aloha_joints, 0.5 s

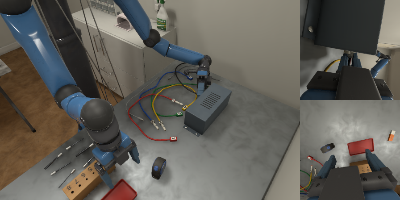R joints 11 31 94 0 -112 -6, 618 -316 989, 22 -4 -98, -7 -100 2, 94. L joints 27 23 51 76 -88 -23, 589 236 852, 41 -88 -25, -1 -28 96, 17. Torso joints 685. Base. Camera 868 -449 1553, -47 52 -71, 77 63 -5
[0.477, 0.399, 0.899, 1.319, -1.543, -0.405, 0.18, 0.184, 0.534, 1.644, 0.000, -1.957, -0.113, 1.00, 0.685, 0.000, 0.000, 0.000]

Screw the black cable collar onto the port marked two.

[0.397, 0.270, 1.331, 0.939, -1.474, -0.262, 0.14, 0.184, 0.535, 1.643, 0.000, -1.956, -0.113, 1.00, 0.685, 0.000, 0.000, 0.000]
